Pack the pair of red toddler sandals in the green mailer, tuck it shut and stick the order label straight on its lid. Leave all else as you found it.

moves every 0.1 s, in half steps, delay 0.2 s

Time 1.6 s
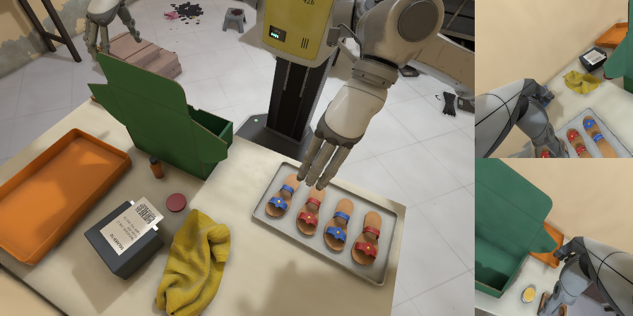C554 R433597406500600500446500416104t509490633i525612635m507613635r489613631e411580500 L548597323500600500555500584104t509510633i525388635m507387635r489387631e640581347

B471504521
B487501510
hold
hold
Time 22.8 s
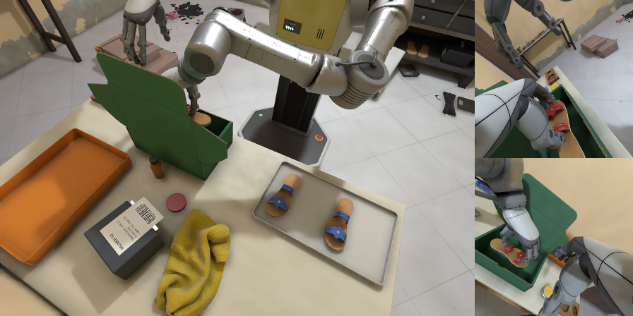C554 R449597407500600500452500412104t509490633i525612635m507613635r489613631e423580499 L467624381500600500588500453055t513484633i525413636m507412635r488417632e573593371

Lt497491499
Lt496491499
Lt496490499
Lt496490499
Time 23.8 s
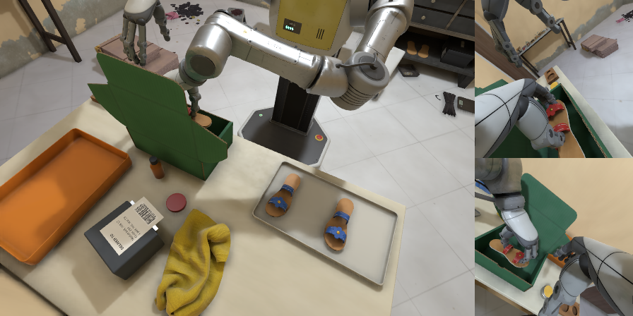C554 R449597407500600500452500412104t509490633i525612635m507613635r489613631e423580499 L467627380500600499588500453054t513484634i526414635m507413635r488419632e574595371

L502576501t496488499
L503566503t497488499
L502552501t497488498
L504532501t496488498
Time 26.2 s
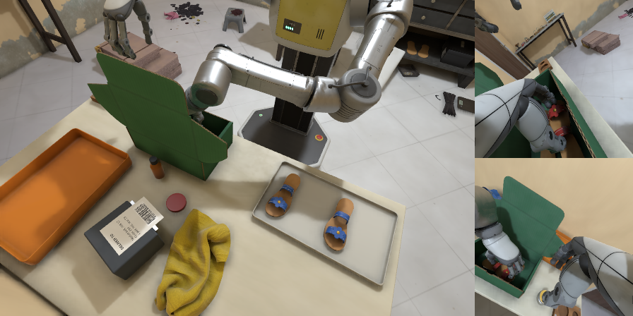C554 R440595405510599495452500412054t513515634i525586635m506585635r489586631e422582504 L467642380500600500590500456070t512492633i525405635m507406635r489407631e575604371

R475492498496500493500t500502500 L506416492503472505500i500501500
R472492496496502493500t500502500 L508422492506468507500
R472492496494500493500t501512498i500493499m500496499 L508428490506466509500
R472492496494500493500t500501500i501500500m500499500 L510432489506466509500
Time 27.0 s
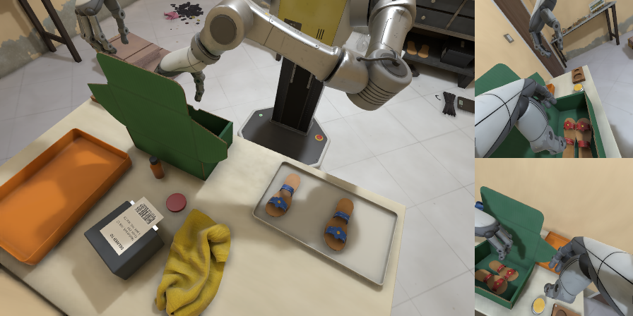C554 R426592403523596487451500413036t514525634i525577635m506577635r489578631e422585508 L469607377489599504599511500070t512492633i525406635m507406635r489405631e583587366

R479496480494502491500 L511432487506466509500
R481498474493502489500 L511432487506466509500
R486500464493502489500 L511434485504466509500
R489500460491502490500 L513434485504464509500e504468501
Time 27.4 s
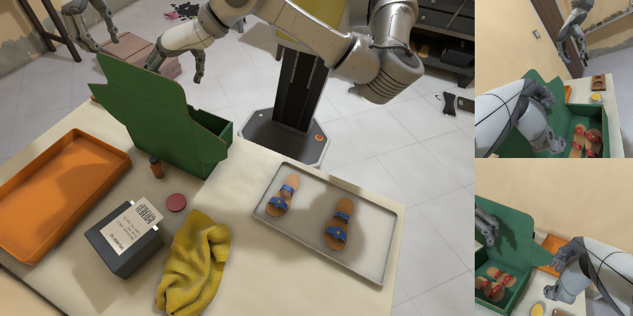C554 R420591400530594483450500413038t514524634i525578635m506578635r489578631e422588504 L470592374481598505595517527070t512492633i525406635m507406635r489405631e585581365

R488500458491502488500 L515434484506464509500e501462504
R488502458491502488500 L513434487506466509500
R488502458493502487500 L510440481504466509500
R488500456491500488500 L506446474504466509500
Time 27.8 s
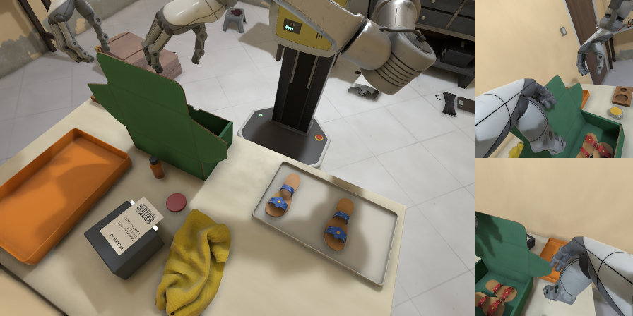C554 R417592390538590478449500414038t514524634i525578635m506578635r489578631e423591496 L472578370474596503583521552070t512492633i525406635m507406635r489405631e585573366

R490502459491502490500 L502462465504466509500
R492502465494502491500 L495478454504466509500
R494500473494502493500 L491488451504468509500
R496500482495502495500 L491494451504470507500
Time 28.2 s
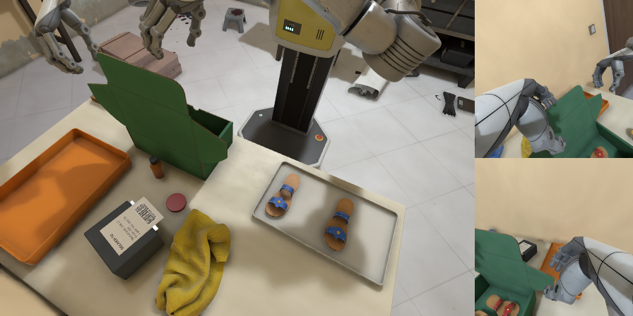C554 R415592381546584473449500414038t514524634i525578635m506578635r489578631e425593488 L472568363467594499565524572070t512492633i525406635m507406635r489405631e583569368

R500498492 L493498461503476505500
R501496498500500500500 L496498474501484504500
R504496501 L501498487501492504500
L503498495
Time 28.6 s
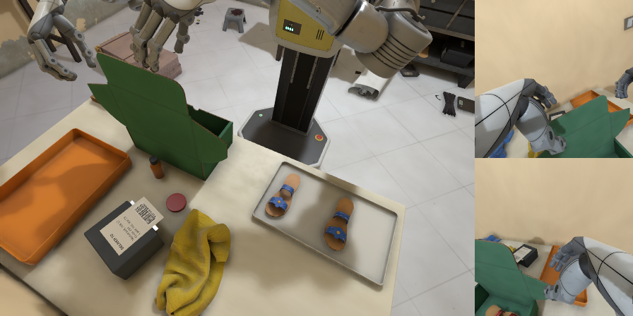C554 R413592377549582470448500414038t514524634i525578635m506578635r489578631e426593485 L469567353463593495548524585070t512492633i525406635m507406635r489405631e579569369

hold
R502498501
hold
hold
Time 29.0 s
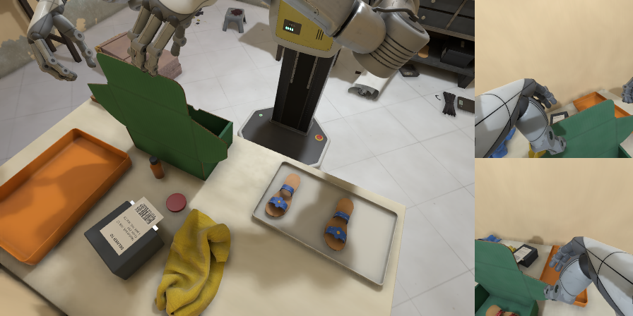C554 R413592377549582471448500414038t514524634i525578635m506578635r489578631e426593485 L468567352462592495546524586070t512492633i525406635m507406635r489405631e579569369

hold
R507496503
R507494503
hold
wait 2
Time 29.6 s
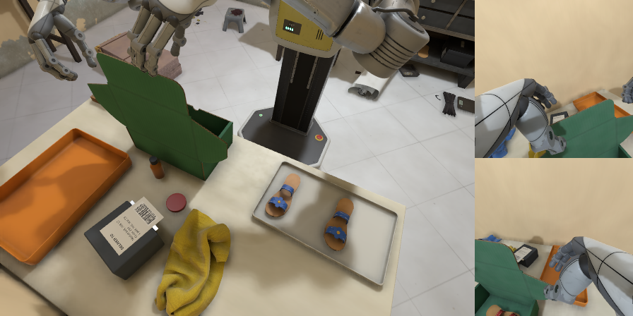C554 R414592377549582471448500414038t514524634i525578635m506578635r489578631e425593485 L468567352462592495546524586070t512492633i525406635m507406635r489405631e579569369

L498510500t501496500i500503500m500503500r500503500
L494520501t501494500i500506500m500505500r500505500
L492528500t501494500r500505500
L492528500t501495500i500505500m500505500r500505500e492514500
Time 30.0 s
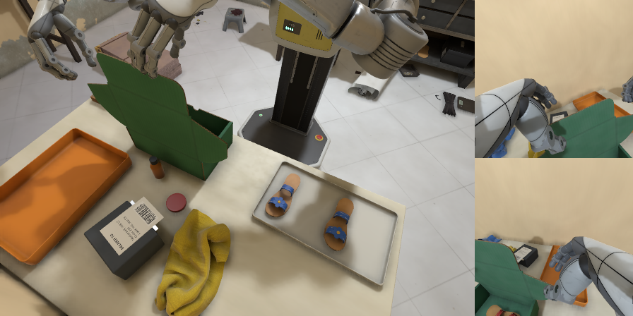C554 R414592377549582471448500414038t514524634i525578635m506578635r489578631e425593485 L468569352462592495546524586064t512489633i525409635m507409635r489408631e579570369

L492524500t501495500i500505500m500504500r500505500e494510501
L496518501i500505500m500505500r500505500
L496516501t501496500i500505500m500504500r500505500
L496514499t500497500i500505500m500504500r500505500
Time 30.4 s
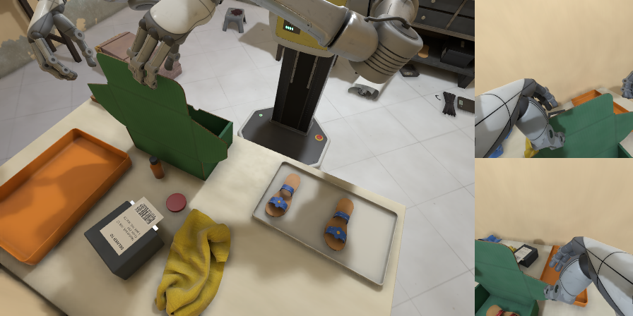C554 R414592377549582471448500414038t514524634i525578635m506578635r489578631e425593485 L465575351462592495546524586052t513483633i525416635m507415635r489414631e578573369

L496514499t500497501i500505500m500504501r500505500
L498514500t500497501i500505500m500504501r500505500
L498514500t500497500i500505500m500505500r500505500
L498514500t501496500i500505500m500506500r500505500
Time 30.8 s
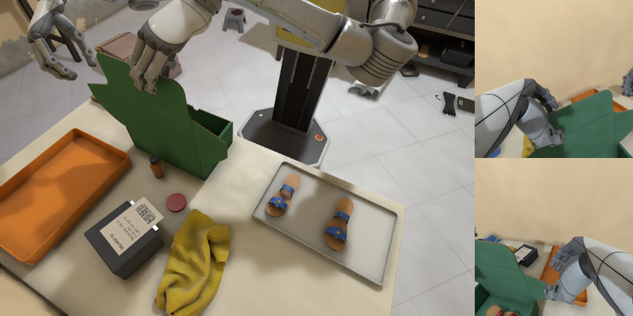C554 R414592377549582471448500414038t514524634i525578635m506578635r489578631e425593485 L464579351462592495546524586042t514480634i525422635m507420636r489420631e577575369

L498510500t501495500i500505500m500506500r500505500
L499506502i500505500m500505500r500504500
Lt501496500i500505500m500506500r500504500
Lt501496500i500505500m500506500r500504500
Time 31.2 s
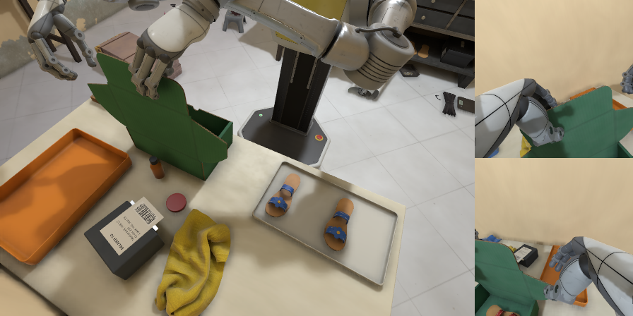C554 R414592377549582471448500414038t514524634i525578635m506578635r489578631e425593485 L463581351462592495546524586032t514475634i525427635m507426636r489426631e577577369

Lt501496500i500505500m500505500r500504500
Lt501496500i500505500m500506500r500504500
Lt501496500i500505500m500506500r500504500
Lt501496500i500505500m500506500r499504500
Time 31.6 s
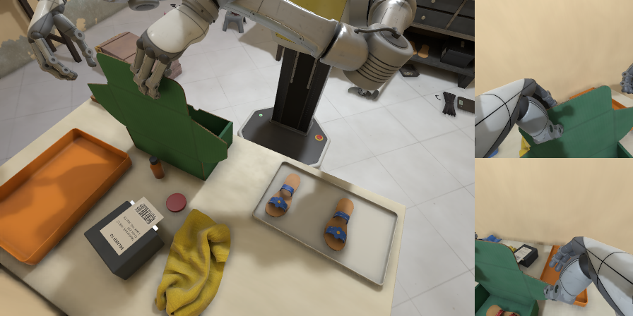C554 R414592377549582471448500414038t514524634i525578635m506578635r489578631e425593485 L462581351462592495546524586020t515470634i525434635m507434636r489432631e576577369

Lt501496500i500505500m500506500r499505500
Lt501496500i500505500m500506500r500505500
Lt501496500i500505500m500506500r500505500
Lt501496500i500505499r500505500
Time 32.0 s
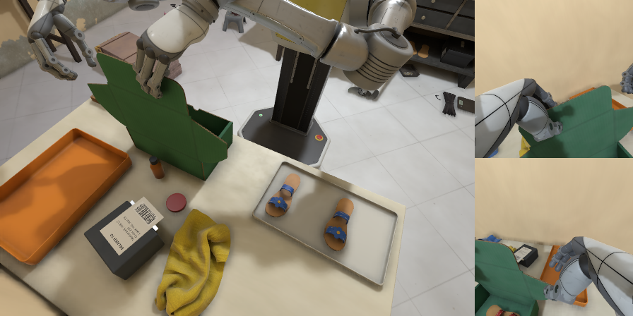C554 R414592377549582471448500414038t514524634i525578635m506578635r489578631e425593485 L462581351462592495546524586008t516465634i525440636m507442636r488437631e576577369

Lt501496500i500503499r500505500
L504498501498500500500t501496500i500502500r500504500
L504498501494500501500t500496499i499502500m500503499r500506500
L505500503491500504500t501489496i498507497m499505497r500505500
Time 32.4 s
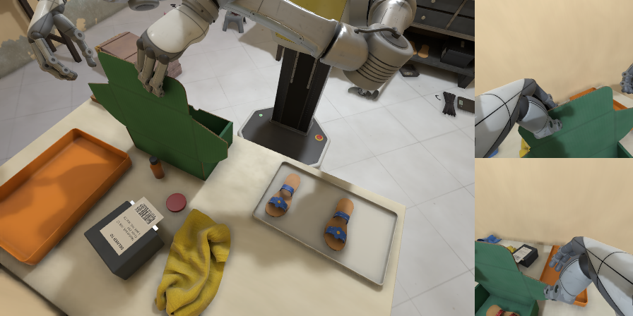C554 R414592377549582471448500414038t514524634i525578635m506578635r489578631e425593485 L463581351462592494546525585001t517462634i525444635m507445636r489443631e577577369

L505504505482500510500t502482493i497511495m499507496r500504500
L508506508475500514500t502481493r500503498
L511508510471500515500t501482493i498511495m500506497r500504498
L511512512469500517500t501482493
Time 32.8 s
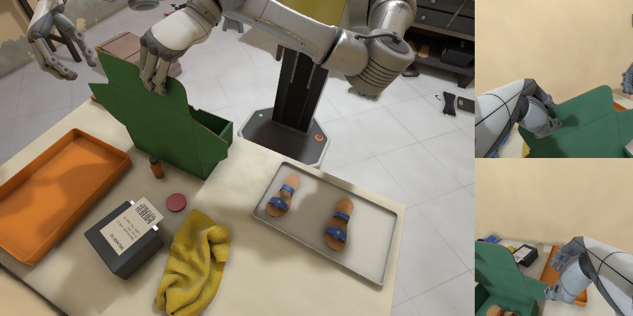C554 R414592377549582471448500414038t514524634i525578635m506578635r489578631e425593485 L463582352456588482544538581000t517460634i524445635m506446635r488447632e579581368

L510514516469500517500t501483494i498512495r501503499e517536492
L510516516469500517500t501483494
L510520516469500516500t501483494
L510522516467500516500t501483494
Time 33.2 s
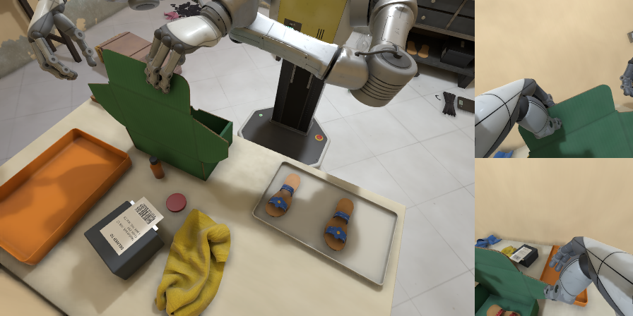C554 R414592377549582471448500414038t514524634i525578635m506578635r489578631e425593485 L465582354445575463537561570000t517459633i526444635m507446635r489447632e583588366

L510526516467500518500t501483494
L509528514469500517500t501483494m499507497e510542500
L510532516469500516500t501484494i496513494r500504498
L510536516469500516500t500485494i496514494
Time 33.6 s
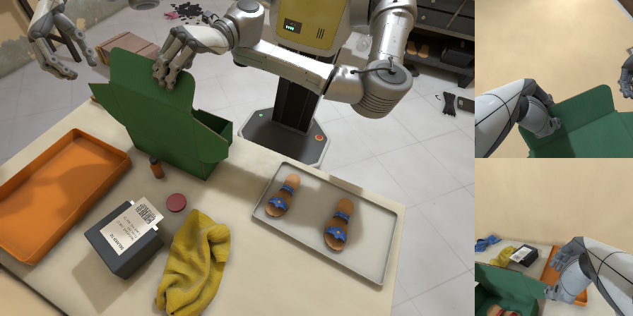C554 R414592377549582471448500414038t514524634i525578635m506578635r489578631e426593485 L466584358436556447528580553000t517458633i526443636m507445636r489446632e586596365

L509540514469500517500t500485495
L509542510469500517500t500485495m499509496e504546507
L506544509469500517500t500485494i498512495r500506497e502540508
L505544505469500517500t500483494i498510496m499508496e500536508
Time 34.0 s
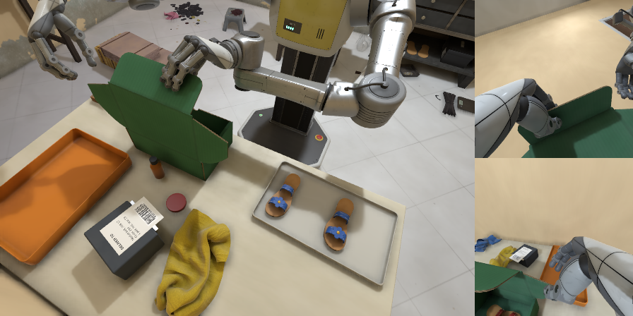C554 R414592377549582471448500414038t514524634i525578635m506578635r489578631e426593485 L468590361431534436517594531000t517459634i524445635m507445636r489445632e588606366

L504544501471500515500t501483493e498532509
L501544498473500515500t501482493i498508497r500505497e494528510
L501538494480500511500t501481493
L499528494489500507500t501481493
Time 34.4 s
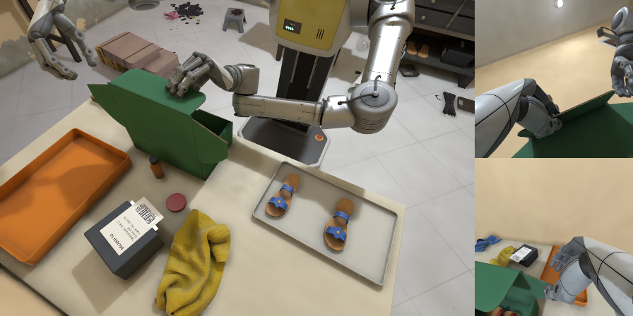C554 R414592377549582470448500414038t514524634i525578635m506578635r489578631e426593485 L469597362428509431505600508000t517461634i524447635m506444636r489444632e587612368

L499520494497500503500t500482493
Lt500483494r500507497
Lt500483494
Lt500483494
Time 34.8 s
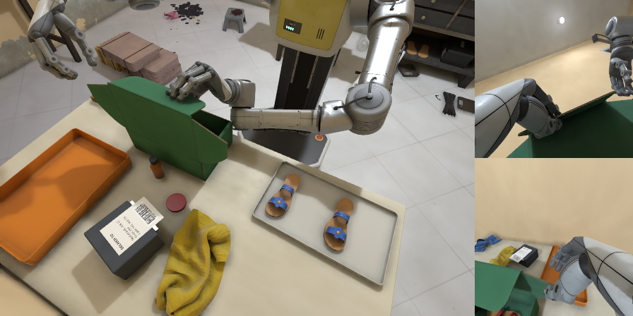C554 R414592377549582470448500414038t514524634i525578635m506578635r489578631e426593485 L468599362428501430500600501000t517460634i524445635m506442637r489442632e587613368

L501510498t500487496i499507497m500508497r500506497
R501500498 L501504498509500496500t500496499i500502499m500503499r500502499
L502498500515500492500t500501500i500499500m500499500r500499500
L502486501524498488500
R505496503 L502472501529498485500t500501500i499500500
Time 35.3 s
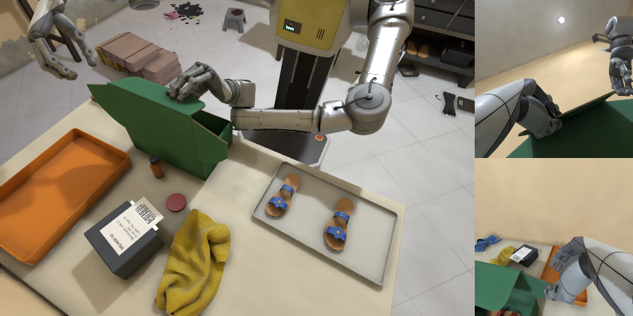C554 R414592377549582471448500414038t514524634i525578635m506578635r489578631e426593485 L468599362428502430501600502001t517461634i525445635m507442637r489442632e587613368

L504466501533500484500i499500500m500500499r500500499e501476494
L504466499533500484500t500503500i500498500m500497500r500498499
L507466496533500482500t499506500i500491499m499492499r500495499
L513466495533500484500t498510500i500487498m499488499r500490499
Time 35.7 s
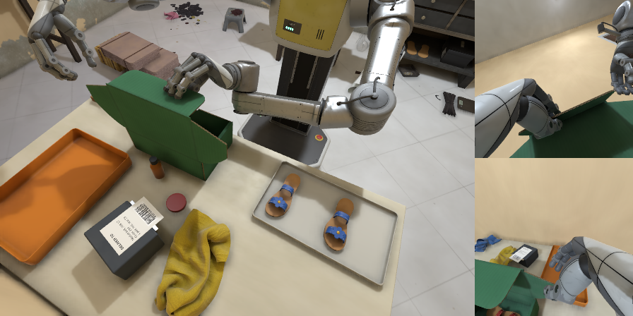C554 R414592377549582471448500414038t514524634i525578635m506578635r489578631e425593485 L469594362430526433513596525005t516462634i524442636m507440637r489440632e588609367

L526464496532500486500t498511500i500482498m500488499r500488500e512468489
L543464498532502486500t498512500i500486500m500490500r500489500
L563466498532506488500t499508500i500493501m500493500r500491500
L579468496533508490500t499503500r500495500e568472476
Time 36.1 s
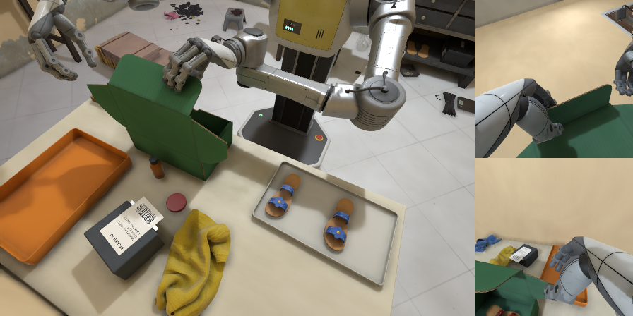C554 R414592377549582471448500414038t514524634i525578635m506578635r489578631e425593485 L472588361434550443524585547031t515473634i524426634m506427636r489428631e591602364

L580472490533508492500
L570476482533508492500t500498500i501501500
L554484469533506492500
L539494458535504492500m500501500
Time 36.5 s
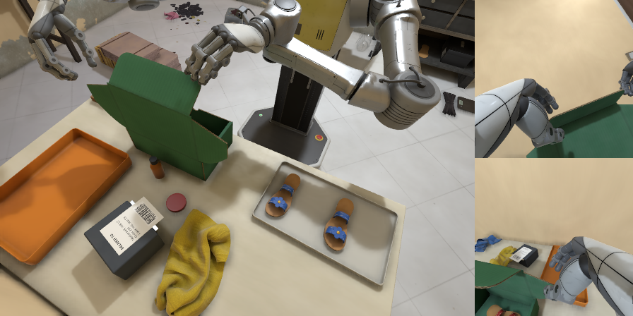C554 R414592377549582471448500414038t514524634i525578635m506578635r489578631e425593485 L488583360435566462533569565040t514478634i524422635m506422636r489422631e606597360

L531498450535502492500t500499500e540478495
L528498446536502494500e536474496
L527500447536502494500
R502498501 L525504447535500492500
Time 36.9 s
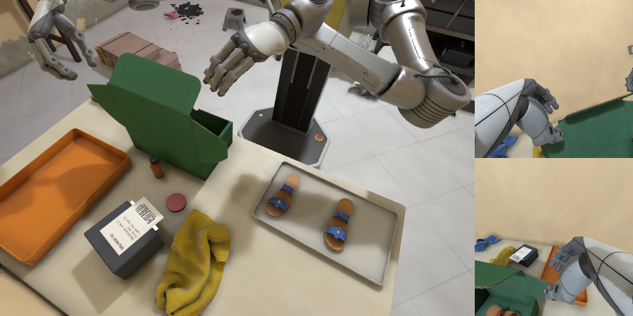C554 R414592377549582471448500414038t514524634i525578635m506578635r489578631e425593485 L496582351439578484539547579038t514477634i525422635m506423636r489422631e616593358

R502498500 L517510449533500492500
R501498498 L507522451533500492500
R501500498500498500500 L497534453533500492500
R501500496 L490538457531498493500
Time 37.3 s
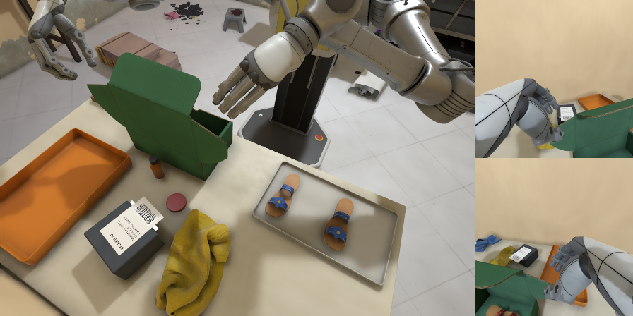C554 R414592377549582471448500414038t514524634i525578635m506578635r489578631e426593485 L500584341443582506542522588037t514476634i525423635m506423636r489422631e619590358

L490530467521498495500
R502496500 L495518481514498497500
R502496501 L500506492
hold
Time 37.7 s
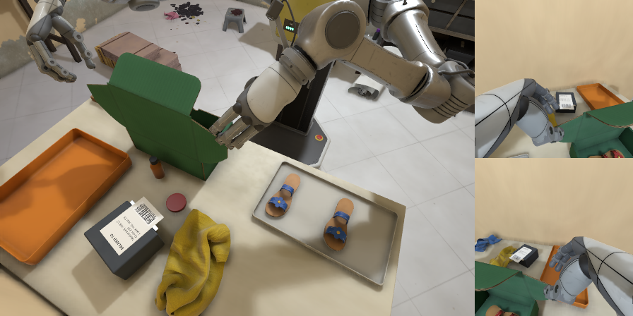C554 R413593376549582471449500414038t514524634i525578635m506578635r489578631e426593484 L498592333447582523542502591037t514476634i525423635m506423636r489422631e615590358

hold
hold
R508506500t500502500i500499500m500499500r500498500 L499506504t500498500i500501500m500502500r500502500
R516514498t501505500i500496500m500495500r500495500 L494514508t501495500i500504500m500506500r500505500
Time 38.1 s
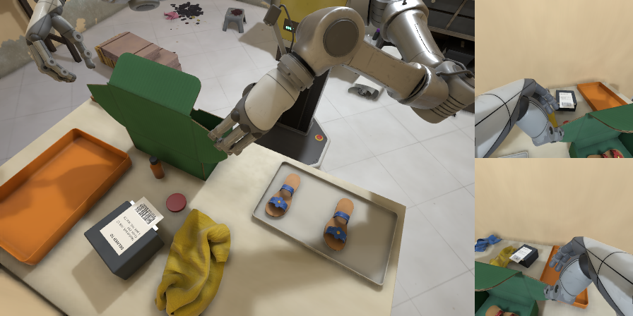C554 R413592376549582471449500414038t514524634i525578635m506578635r489578631e426593484 L497592332448582524541500591037t514476634i525423635m506423636r489422631e615590358

R521522493r500495500 L488524511i500504500r500505500
R522528491t501504500i500496500m500495500r500495500 L484532512t501496500i500505500m500506499r500505500
R522532491t501503500i500496500m500495500r500495500 L484534510t501496500i500505500m500506499r500505500
R522528491t501503500i500496500m500495500r500495500 L484528510t501496500i500504500m501505500r500505500
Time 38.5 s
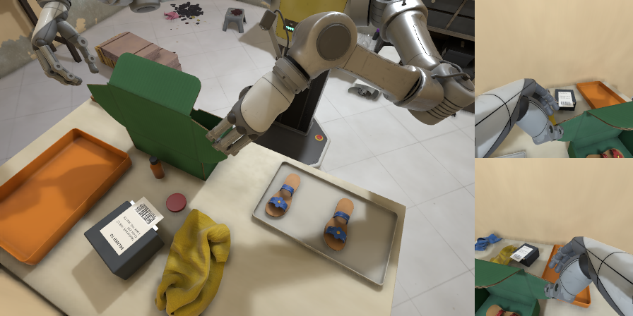C554 R416597375549582471449500414029t515528634i525574635m506573635r489573631e426596485 L495597334448582523541500591028t515472634i525426635m506428636r489426631e613593359

R519520494t501503500i500496500m500495500r500495500 L488520509t501496500i500505500m501504500r500505500
R514512497t501503500i500496500m500495500r500495500 L493514506t501496500i500505500m500504500r500505500e494504501
R508506498t501503500i500496500m500495500r500495500 L499506502t501496500i500505500m500505500r500505500e496502501
Rt501503500i500496500m500495500r500495500 Lt501496500i500505500m500505500r500505500e496502501
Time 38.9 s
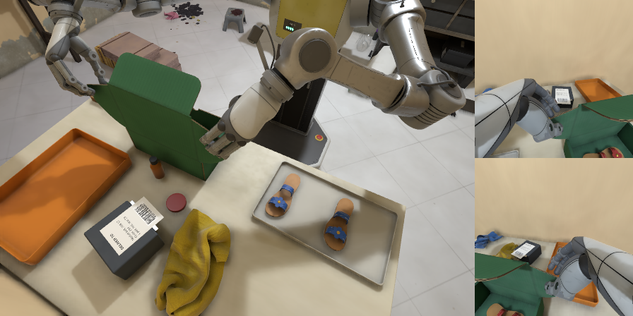C554 R420602373549582471449500414020t515532634i525570635m506567635r489567631e426599485 L491603335448582524541500591018t516467634i525432635m507434635r489433631e611596359

Rt501504500i500496500m500495500r500495500 Lt501496500i500505500m500505500r500505500
Ri500495500m500495500r500495500 Lt501496500i500505500m500505500r500506500
Rt501504500i500495500m500495500r500495500 L504498501500502500500t501496500i500505500m500505500r500506500
Rt501504500i500495500m500495500r500495500 Lt501496500i500505500m500504500r500505500
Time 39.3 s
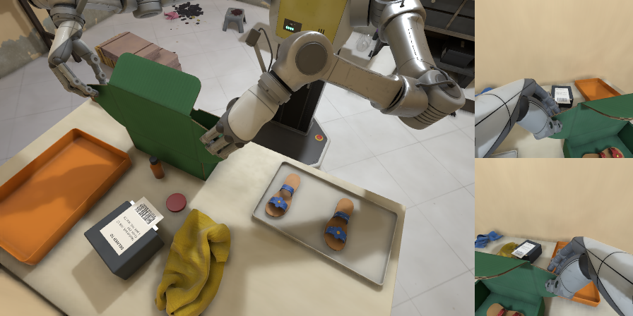C554 R420603372549582471449500414012t516535634i525565635m506562635r489562631e426600485 L491603336448582523541500591008t516463634i525438635m507440635r489438632e611596359

Ri500495500m500496500 Lt500499500m500501500
Ri500495500r500499500 L502498501500498500500t500495498i499502499m500501499r500502499
R505498503500506500500i500499499m500499499r500499499 L503498503500494500500t501489496i498504498m500503498r500503499
R508498506500512500500t501507498i499498499m500498499r500498499e499508506 L504498507500488500500t501485495i498505497
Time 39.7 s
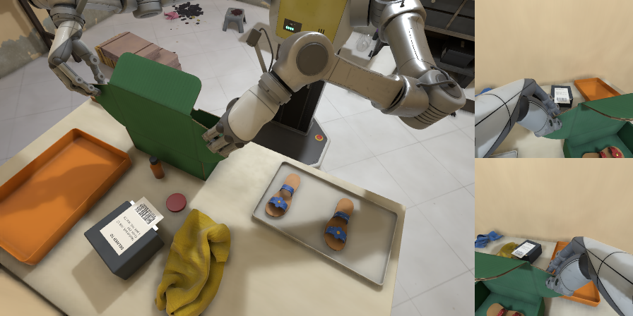C554 R420603373549582471449500414002t517539634i525558636m506556636r489556632e426600485 L491603336448582524542500591001t517461635i525443636m507443636r489444632e611596359

R509498512498520500500t501513496i499496498m500496498 L507498513500480500500t501487495m499504498r500503499
R511496514498530500500t501514495i499495498 L508498517500470500500t501487496i499505498
R513496513500534500500t501513496i499494498m500494498r500497499 L506498519500466500500t501487496m499505498r500504498
R514496515502536500500t501513496i499495498m499494497 L506498519500464500500t501487496
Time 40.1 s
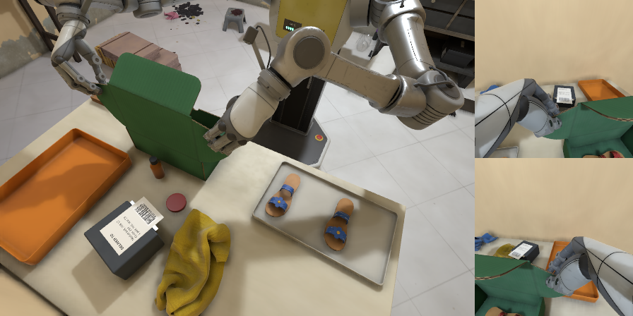C554 R421603374545582465439499421000t517541634i524556635m507556636r489557632e425600490 L492603337445582517531500595000t517459634i524444634m506444635r489443632e610597359

R517498512502536500500t501513496r500496498 L505500519500464500500t501487496
R519498512500536500500t501513495 L503500520500464500500t500487495
R524498513500534500500t501513495 L500498525500466502500t500487495r500504498e461496507
R526498513500530500500t501513495r500497499 L498498527500468502500t500487495e459492508
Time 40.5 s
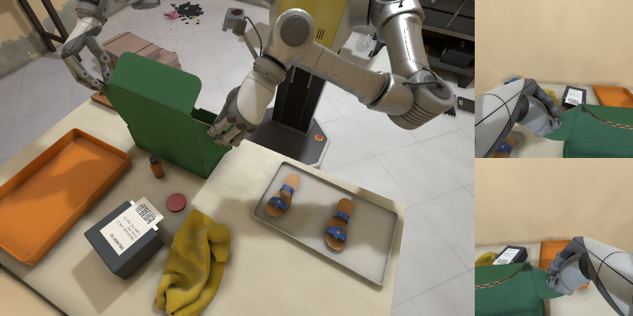C554 R423603376534582454420500440000t517541634i524555634m506556635r489557632e423596496 L492603340443582502504501600000t517459634i524444635m506444635r489443632e604598360

R529498510500522500500t501512496r500498499 L495500530502476500500t500487496
R530498507502514500500t500512496 L492500529502486500500t500488496r500502499
R526498504t500512496i499493497 L491500523500494500500t500488496i499507497
R521498501500502498500t500511496m500495498 L493500516t499489496m500504498
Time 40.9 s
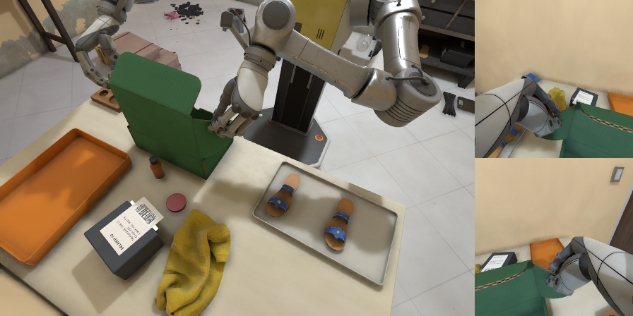C554 R427603379524582448410499457000t517542633i524557635m506555635r489555631e423594496 L492603345443582490484500599000t517458634i524443635m506444635r488446631e597597362

Rt500511496i499492497m500496498 Lt499489496i499508497
Rt500512496m500497499 Lt499489496i499508497m500502499
Rt500512496 Lt499489496
Rt500512496 Lt499489496
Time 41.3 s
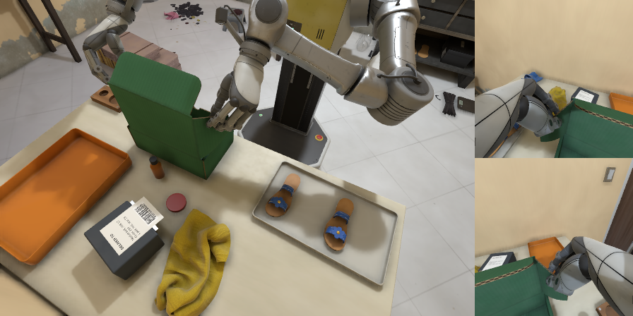C554 R429603379523581447408500460000t517541634i525558635m506554635r489554630e423593496 L491603347443581489481500598000t517458634i524441635m506445635r488446630e596597362

Rt500509497i499494498m500498499 Lt499491497i500506498
R510498500t500503499i500498499m500499499 L497500507t500497499i500502499m500501500
R512498499t500499500i500501500m500501500 L496500509t500501500i499500500m500499500
R516498500r500501500 L494498512i499500500r500499500
R523496501502498501500t500499500m500501500r500502500 L491498514501502498500t500501500i500499500m500499500r500498500
R528496498t500499500i500500499m500501500 L486500518t500501500m500499500r500498500
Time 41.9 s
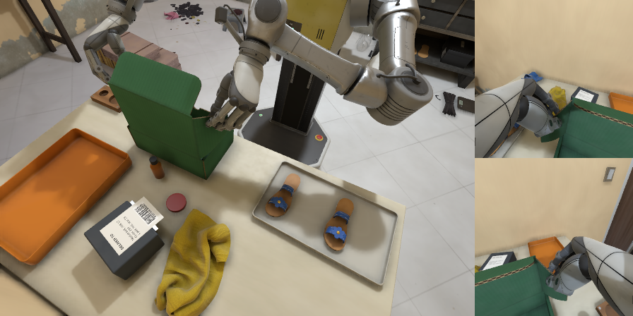C554 R430603379523581447408500460001t517541634i525560635m506555635r489554630e423593496 L491603347443581489481500598001t517459634i524440636m506444635r488446630e595597362

R532498495t500497500i500501499m500503500r500504500 L482500521500502500500t500503500i500498500m500497500r500496500
R532502497498498500500t500497499i500500499m500504500r500504500 L483502523499502502500t500503499i500498499m500496500r500496500
R533506501496496501500t500498499 L487508526497504503500t500502499
R531514511492496500500i500494498 L497514531493504506500t500501499
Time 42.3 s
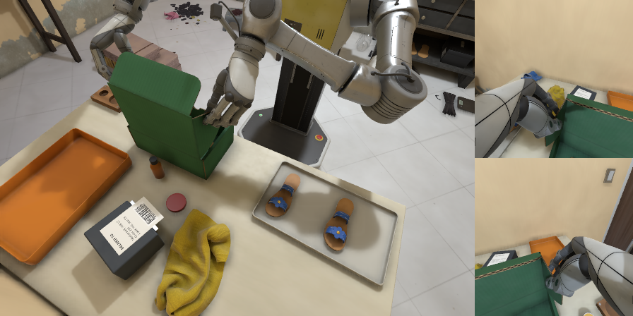C554 R435603379522582447408499460010t516537634i525567636m506557635r489558630e423593495 L488603351443582489481500598009t516463634i524433637m506442635r488443630e591596363

R531520519488494501500i500491497 L504520534492506508500i501507498
R528524524486492503500i500488497 L506526536492506510500i501510498
R526526525488492503500t500502500i500490498r500503501 L509528537490508511500t500497500i501508498r500497501e515530501
R526530523488492503500t501508498i500488497m500498499r500499501 L510530535490508509500t501491498i501511497m500502499r500500501e518528500
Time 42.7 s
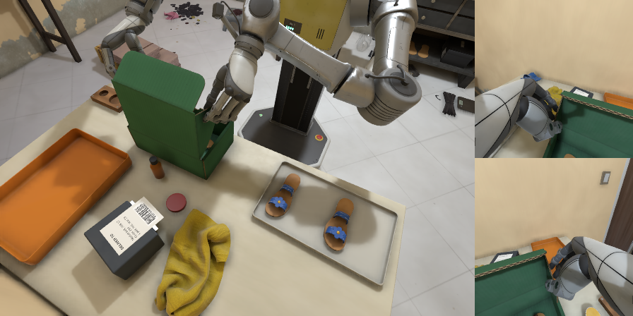C554 R439605383521578441408494461016t516534633i524573637m506560635r489560630e423596502 L489605356439578484481506598016t516465633i524427637m506440635r488441630e593601364

R524532523486492503500t501514496i499485496m500497498r500498501e501532539 L509532531490508509500t501486497i500514496m500503499e517530502
R521534522486492503500t501514497 L509536529492508508500t501487496e519534502
R521536520488492503500t501511497 L509538529492508508500t501489497e519534502
R519538518490492502500t500510497m500497499 L508540525492508508500t500490497
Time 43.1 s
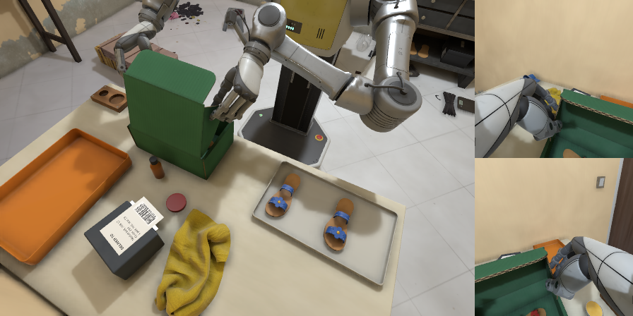C554 R441609388519572434409488460014t516537633i524575637m506559634r489560631e423599510 L492609362434572479482512598014t516462633i524425637m506441634r488440631e596606363

R518540516490494502500t500510497 L507540523491508506500t500490497
R518538514489494505500t500510497 L505540521491508506500t500490497
R515538513491494504500t500510497 L504538518491506506500t500490497
R512536509493494504500t500510497 L504538516493506504500t500491497
